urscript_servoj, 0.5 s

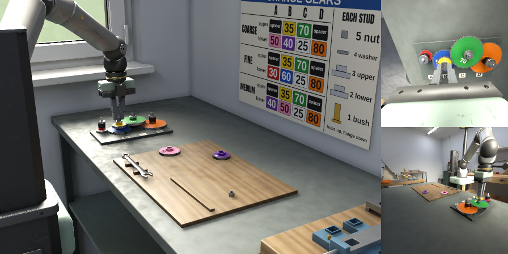R joints 26 51 -27 77 25 58 122, 504 -419 68, 0 0 -100, 1 -100 0, 12. Torso joints 512. Base. Camera -875 54 506, 84 -45 -32, -48 -88 -1
servoj([0.4570, 0.8914, -0.4693, 1.3423, 0.4331, 1.0090, 2.1251])
rq_move(227)
set_torso([0.512])
set_base([0.000, 0.000, 0.0000])

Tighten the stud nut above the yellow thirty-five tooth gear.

servoj([0.4633, 0.8891, -0.4581, 1.3422, 0.4228, 1.0066, 2.0790])
rq_move(204)
